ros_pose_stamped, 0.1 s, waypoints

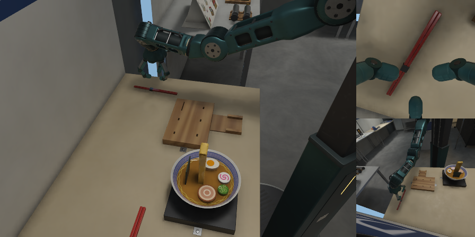R 551 323 84, 0 0 -100, -75 67 1, 46, tips 0 -31 137, 27 16 137, -27 16 136. Base. Camera -349 635 729, 66 -30 -69, -43 -90 -2
pose: {position: {x: 0.5511, y: 0.3227, z: 0.0839}, orientation: {x: 0.409, y: -0.913, z: -0.002, w: 0.002}}
gripper: {position: 0.0460}
thumb: {thumb_x: 0.0000, thumb_y: -0.0313, thumb_z: 0.1366}
index: {index_x: 0.0271, index_y: 0.0157, index_z: 0.1366}
middle: {middle_x: -0.0271, middle_y: 0.0156, middle_z: 0.1361}
base: {forward: 0.0000, left: 0.0000, turn_left: 0.000}

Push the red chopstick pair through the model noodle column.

pose: {position: {x: 0.5511, y: 0.3226, z: 0.0733}, orientation: {x: 0.409, y: -0.913, z: -0.002, w: 0.002}}
gripper: {position: 0.0465}
thumb: {thumb_x: 0.0000, thumb_y: -0.0312, thumb_z: 0.1376}
index: {index_x: 0.0278, index_y: 0.0155, index_z: 0.1363}
middle: {middle_x: -0.0276, middle_y: 0.0154, middle_z: 0.1362}
base: {forward: -0.0001, left: 0.0000, turn_left: 0.000}
